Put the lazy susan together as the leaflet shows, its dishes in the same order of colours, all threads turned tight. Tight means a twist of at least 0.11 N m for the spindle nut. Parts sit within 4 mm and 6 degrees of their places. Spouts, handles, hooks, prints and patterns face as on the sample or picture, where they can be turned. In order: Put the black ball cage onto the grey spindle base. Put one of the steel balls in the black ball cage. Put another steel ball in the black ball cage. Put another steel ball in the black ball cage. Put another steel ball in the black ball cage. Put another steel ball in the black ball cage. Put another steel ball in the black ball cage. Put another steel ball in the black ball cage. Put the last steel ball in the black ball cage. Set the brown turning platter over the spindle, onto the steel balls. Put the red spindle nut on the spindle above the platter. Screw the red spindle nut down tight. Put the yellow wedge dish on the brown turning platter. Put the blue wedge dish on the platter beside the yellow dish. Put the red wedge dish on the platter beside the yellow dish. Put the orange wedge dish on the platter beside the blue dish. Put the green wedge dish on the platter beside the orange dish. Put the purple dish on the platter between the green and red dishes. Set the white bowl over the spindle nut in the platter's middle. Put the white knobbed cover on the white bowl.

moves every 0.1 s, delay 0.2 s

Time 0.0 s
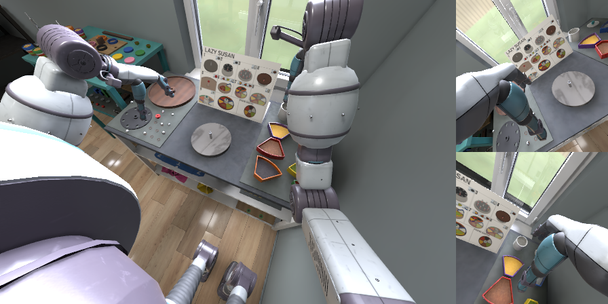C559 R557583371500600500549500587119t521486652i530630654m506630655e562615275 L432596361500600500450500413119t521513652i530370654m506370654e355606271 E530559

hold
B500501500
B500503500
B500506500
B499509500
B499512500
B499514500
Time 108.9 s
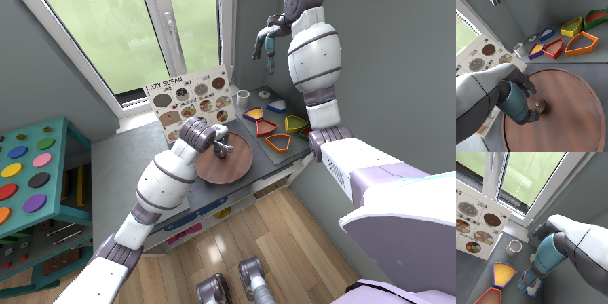C556 R538584429500600500462500593119t521486652i530630654m506630655e587602329 L490637348501600501475501403042t521473653i534411655m509411655e416635245 E478556

L454498478500481501500e482504472
L449502477500483500500
L448505476499486501500
L448507477499488501500
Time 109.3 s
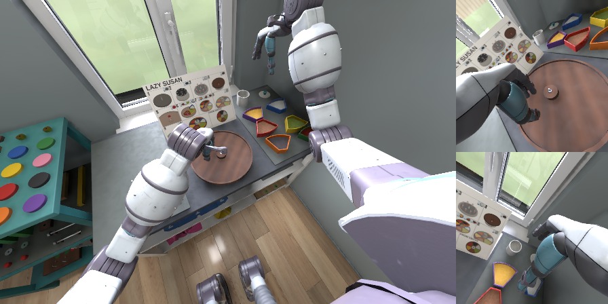C556 R538584429500600500462500593119t521486652i530630654m506630655e587603329 L475635341501600501501501400041t521473653i534412655m509411655e413637238 E478556

L449508477500489501500
L449509476500490501500e473495460
L449509476499490501500
L448508477499490500500
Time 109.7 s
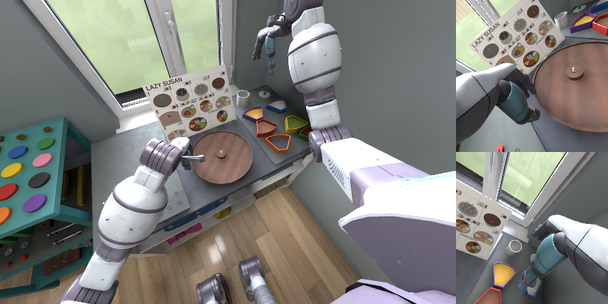C556 R538584429500600500462500593119t521486652i530630654m506630655e587603329 L454638332501600501519501402041t521473653i534412655m509411655e404638221 E478556

L449509477500490500500
L449510477500488501500
L450511476499486501500e484491462
L452512477499484501500e488492465
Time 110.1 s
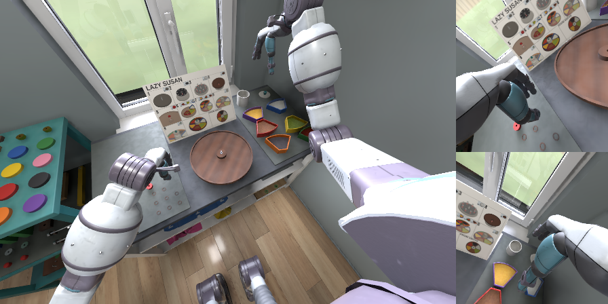C556 R538584429500600500462500593119t521486652i530630654m506630655e587603329 L432641322501600501533501406041t521473653i534412655m509411655e394635204 E478556

L461511482500483501500
L472510487500483501500
L485507493499487501500
L494505498499492501500
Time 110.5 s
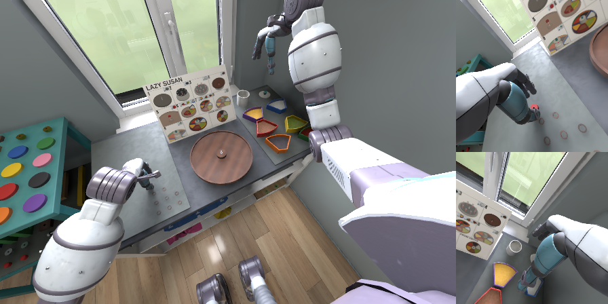C556 R538584429500600500462500593119t521486652i530630654m506630655e587603329 L414646313501600501554500416041t521473653i534412655m509411655e390632189 E478556

L500503500500496501500
L501501500500498501500
L501500500
L500500501
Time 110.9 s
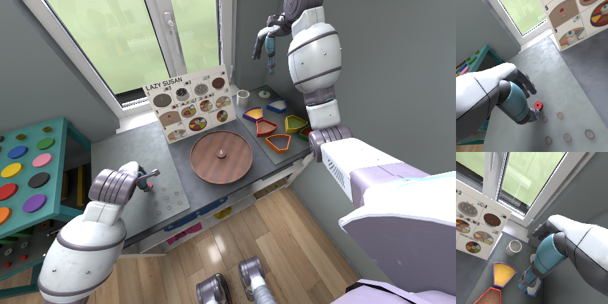C556 R538584429500600500462500593119t521486652i530630654m506630655e587602329 L411648312500600500563500422041t521473653i534412655m509411655e393633188 E478556

hold
hold
hold
L501505500
L501510500
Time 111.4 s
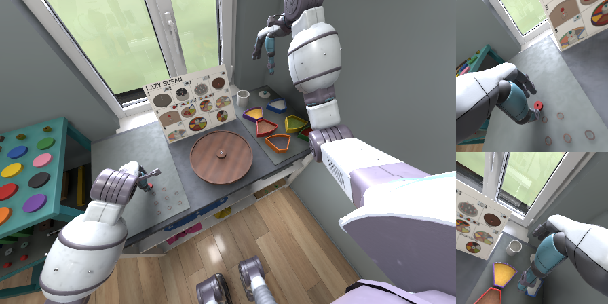C556 R538584429500600500462500593119t521486652i530630654m506630655e587602329 L411648312500600500563500422041t521473653i534412655m509411655e393634188 E478556

L501515500
L500517500t500498500i500503500m500502500
L500515500t500495500i500506500m500506500
L500511500t500495500i500507500
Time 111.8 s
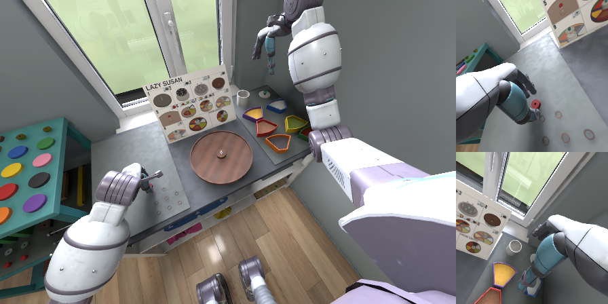C556 R538584429500600500462500593119t521486652i530630654m506630655e587602329 L412652312500600500563500422041t521473653i534412655m509411655e394634187 E478556

L501506500t500495500i500507500m500506500
Lt500496500i500507500m500506500
Lt500496500i500507500m500506500
Lt500496500i500507500m500506500
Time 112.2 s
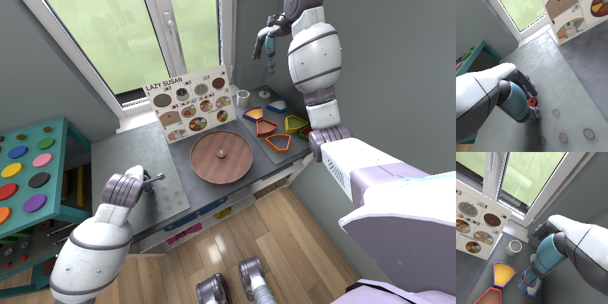C556 R538584429500600500462500593119t521486652i530630654m506630655e587602329 L412656312500600500563500422028t521467653i534420655m509418655e395635185 E478556

Lt500495500i500507500m500506500
Lt500499499i500502499m500501499
Lt500494498i499503498m500502498
Lt501488497i499505498m500504498
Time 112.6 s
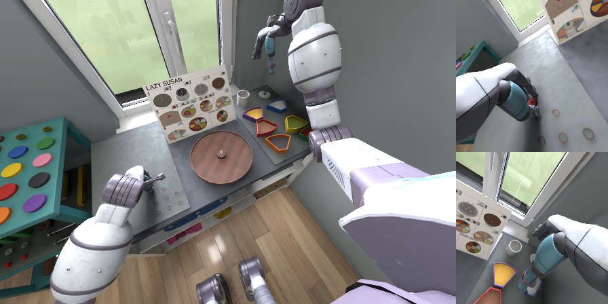C556 R538584429500600500462500593119t521486652i530630654m506630655e587603329 L412656312500600500563500422019t521465654i534427656m509424655e396635185 E478556

Lt501484496i498507498m500507497
Lt501486497
Lt501486496i498508497m500508497
hold
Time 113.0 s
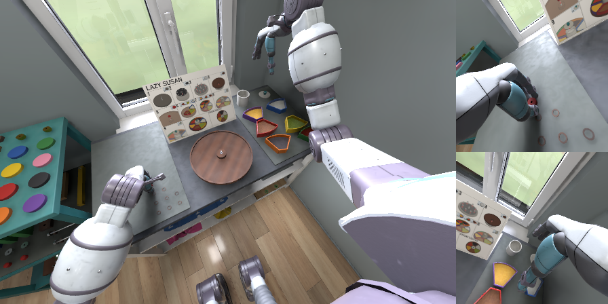C556 R538584429500600500462500593119t521486652i530630654m506630655e587602329 L412656312500600500563500422017t521463653i534427655m509424654e396635185 E478556

L500499500
L500493500
L503487502e497499508
L515480507500499500500e503504521
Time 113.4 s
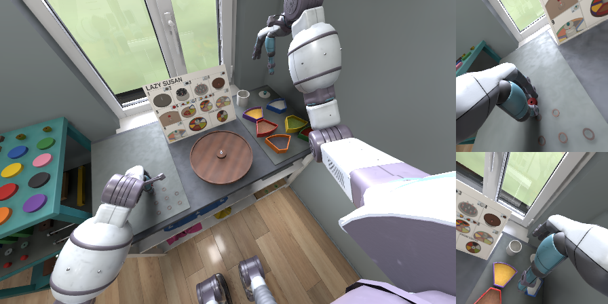C556 R538584429500600500462500593119t521486652i530630654m506630655e587602329 L412656312500600500563500422017t521463653i534427655m509424654e396635185 E478556

L528476513499498500500e513510534
L540476519500498500500e523514544
L547480523500498500500e528514548
L550485523e532513549
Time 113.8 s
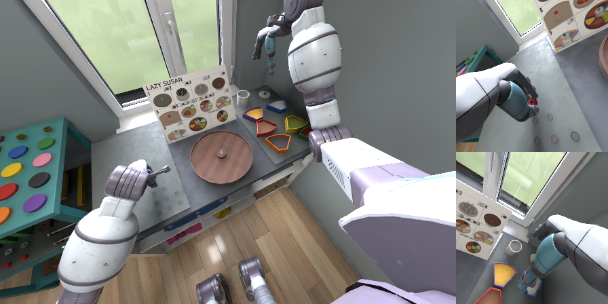C556 R538584429500600500462500593119t521486652i530630654m506630655e587603329 L420647316500600500564500423017t521463653i534427655m509424654e397636193 E478556

L551487524499499500500e534510548
L551490524e535508546
L552491524500499500500e535506543
L552492523e536504541
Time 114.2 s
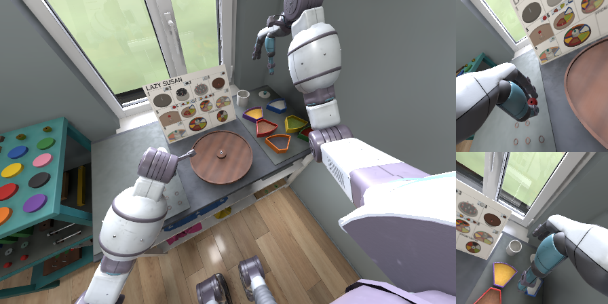C556 R538584429500600500462500593119t521486652i530630654m506630655e587603329 L440641325500600500566500425017t521463653i534427655m509424654e410642212 E478556

L551492524500499500500e537501540
L551493524e537499538
L551494524500499500500e538497536
L551495523e539495533
